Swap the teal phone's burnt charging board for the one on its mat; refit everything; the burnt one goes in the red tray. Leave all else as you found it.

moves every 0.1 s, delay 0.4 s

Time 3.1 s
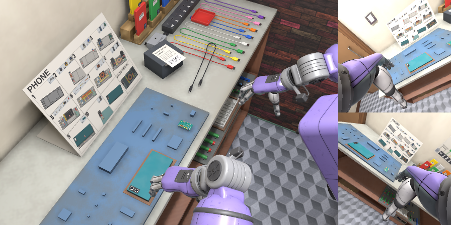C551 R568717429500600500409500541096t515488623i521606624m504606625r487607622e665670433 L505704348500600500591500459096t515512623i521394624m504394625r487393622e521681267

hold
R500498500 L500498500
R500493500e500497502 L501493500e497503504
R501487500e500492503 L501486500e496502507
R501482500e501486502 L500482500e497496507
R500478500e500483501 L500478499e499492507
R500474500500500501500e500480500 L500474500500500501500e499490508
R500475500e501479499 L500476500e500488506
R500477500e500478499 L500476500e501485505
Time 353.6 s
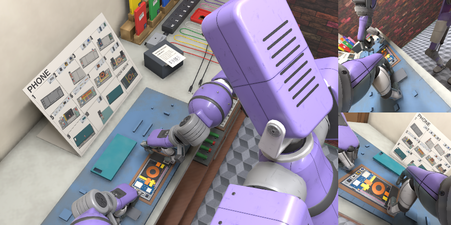C551 R490749403500600500411500546026t516519606i516575608m506544574r490540566e555700454 L468758361500600500443500418016t517476606i518433608m506456574r490460566e470688275

L500500500m500500497r500500497e498496501
L500499500i501505499m500500497
L500497500m500500497r500500497
R500500500 L500494500
L500492500m500500497r500499498
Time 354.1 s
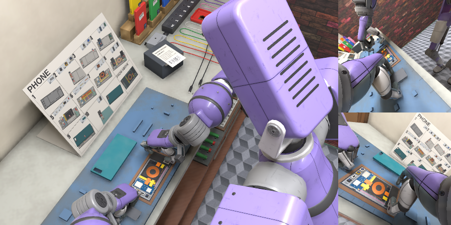C551 R490749403500600500411500546026t516519606i516575608m506544574r490540566e555700454 L468758361500600500443500418015t517475606i517433608m506456571r490460563e470688275

L501491500
L500492500t500497498i501506497m500500497r500499498
L499493500
L500495500
Lm500499498r500499498
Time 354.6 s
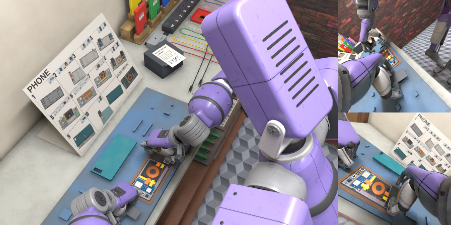C551 R490749403500600500411500546026t516519606i516575608m506544574r490540566e555701454 L468755361500600500443500418015t517475607i518433608m506456567r490459559e469686275

L500500500
hold
hold
L505499510500499499500
L510498521500498499500
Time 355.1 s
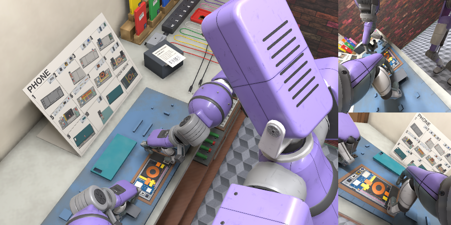C551 R490749403500600500411500546026t516519606i516575608m506544574r490540566e555701454 L468752361500600500443500418015t517474607i518433608m506456564r490458557e469685274

L515498530500498499500
L517500534499497498500
L516504532499497498500e493505527
L514508526500498499500e496505523
L509507518501498499500
L505506510
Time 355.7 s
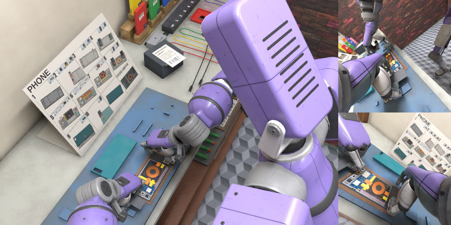C551 R490749403500600500411500546026t516519606i516575608m506544574r490540566e555701454 L472752369501600500445501416015t517474607i518433608m506455563r490457556e467686280

hold
L501501501
hold
hold
hold
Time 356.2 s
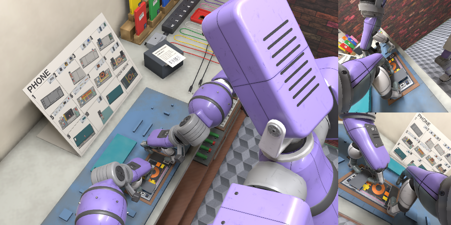C551 R490749403500600500411500546026t516519606i516575608m506544574r490540566e555700454 L478755381504600499449502414015t517474607i518433608m506455563r490457556e465689291

L500502499
L500503499
L499503500
L499502500
L500502500
hold
L500501500
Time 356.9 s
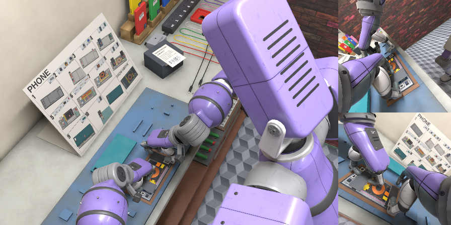C551 R490749403500600500411500546026t516519606i516575608m506544574r490540566e555700454 L478756381504600500449502414015t517474607i518433608m506455563r490457556e466690291

hold
hold
Lt499498500i500503499
Lt500500501i500501500
Lt500501500i500499500
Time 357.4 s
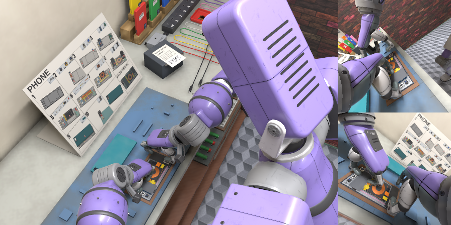C551 R490749403500600500411500546026t516519606i516575608m506544574r490540566e555700454 L478756381504600500449502414015t517474607i518433608m506455563r490457556e466690291

Lt500502500i500498500
Lt500503500i500497500
Lt500504500i500496500
L500500500t499507500i499494499m500501504r500501504
Lt499507500m500502507r500501505
Lt499506500m500501509r500501505
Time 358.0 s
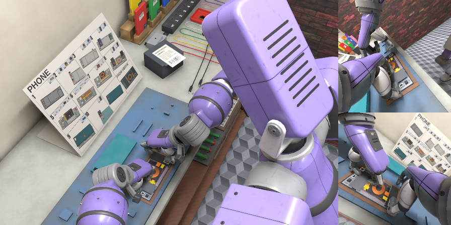C551 R490749403500600500411500546026t516519606i516575608m506544574r490540566e555700454 L478756381504600499449502414016t517475606i518433608m506455563r490457556e466690291

Lt500504500r500501505
Lm500499504r500501505
Lm500500503r500501504
Lt500501500m500500502
hold
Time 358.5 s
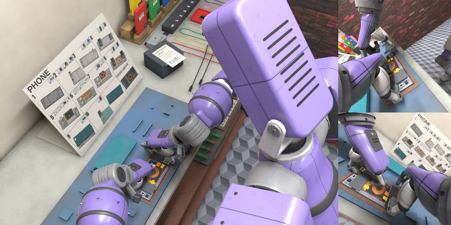C551 R490749403500600500411500546026t516519606i516575608m506544574r490540566e555700454 L478756381504600500449502414026t516482606i517426607m506457569r490458561e466690291

L500500500
L500499500t501500500
L500496500
L500493500t501498499
R497501495 L497490496500499500500t500497499
R493504485 L491488489500499501500t500498500
R488507475 L484489480500498501500
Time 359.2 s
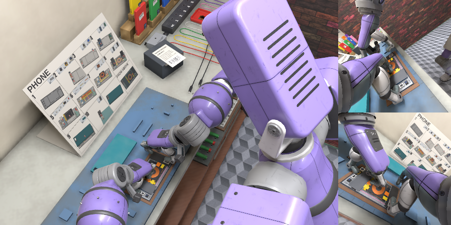C551 R490749403500600500411500546026t516519606i516575608m506544574r490540566e555700454 L478756381504600499449502414027t516483607i516426607m506457574r490460566e466690291

R483509468e471512475 L478493472500497501500t499500500
R482509466e470511473 L476495470500497502500
R485507469e475510474 L478494474500498502500
R489505476e483507479 L484494481500499501500
R493504485 L490496487500499501500
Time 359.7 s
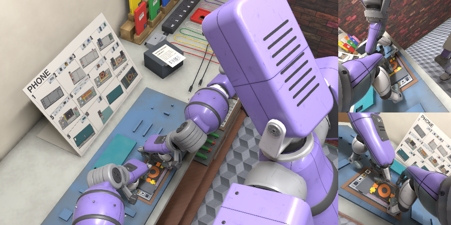C551 R488750398500600500411500546026t516519606i516575608m506544574r490540566e550704450 L475751378503600500450501414025t517481606i516426607m506457574r490460566e466687286

R496505492 L494498492
R498506497
R500506499
R500505500
R500503500
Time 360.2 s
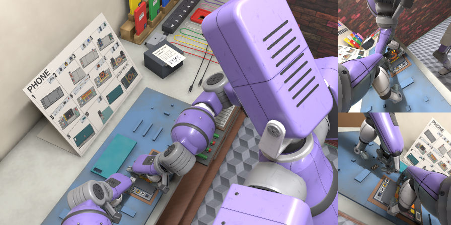C551 R479754382500600500411500546026t516519606i516575608m506544574r490540566e538708437 L464748364500600500454500411025t516481606i516426607m506457574r490460566e469684275

hold
R500503500
hold
hold
Ri500501501
